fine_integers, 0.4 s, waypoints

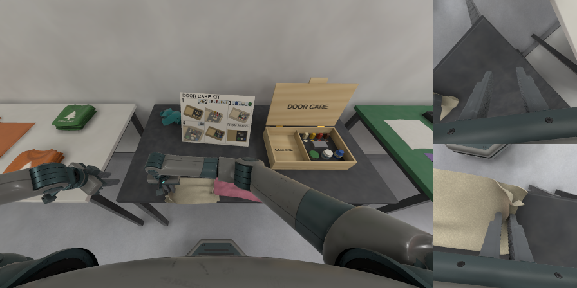R 424 229 14, 1 1 -100, -2 100 1, 12. L 425 463 141, 42 0 -91, 53 82 24, 42. Base. Head 0 52. Camera 129 4 771, 62 0 -79, 0 -100 0
42445,22894,1443,-299,31361,209,1162,42531,46329,14101,8260,25942,1769,4183,0,0,0,1,9059

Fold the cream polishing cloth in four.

42518,22158,1043,-281,31375,40,676,42540,46339,14110,8260,25944,1768,4183,1,-3,-2,1,9059
